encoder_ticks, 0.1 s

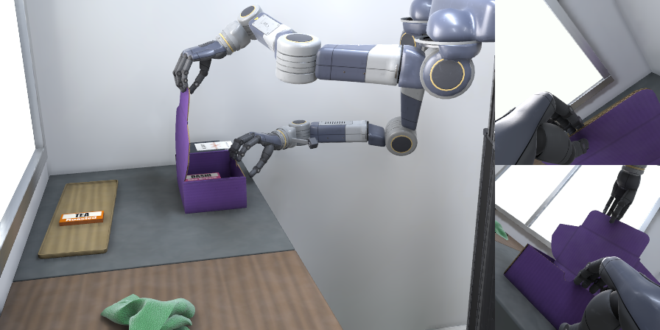R joints 57 21 -57 75 107 -52 -91, 560 -122 63, 49 59 -64, 41 49 77, 62, tips 15 9 125, 21 84 126, 4 87 125, -12 85 122, -27 87 109. L joints -4 95 -82 55 34 -87 76, 685 -13 306, 31 12 -94, -88 -33 -33, 6, tips 15 -37 125, 21 -58 126, 4 -58 126, -13 -59 122, -28 -59 110. Torso joints 617. Base. Camera 271 1506 610, 16 -94 -31, -99 -16 -3
2697,2292,1394,2904,3263,1452,1007,62,15,9,125,21,84,126,4,87,125,-12,85,122,-27,87,109,1998,3133,1119,2673,2437,1057,2916,6,15,-37,125,21,-58,126,4,-58,126,-13,-59,122,-28,-59,110,617,0,0,2048

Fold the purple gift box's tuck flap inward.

2695,2293,1393,2902,3260,1454,1009,60,15,9,124,21,84,126,4,82,125,-12,85,122,-28,87,109,2003,3122,1098,2744,2397,1021,2968,0,15,-42,125,21,-52,126,4,-52,126,-13,-54,122,-28,-53,110,617,0,0,2048
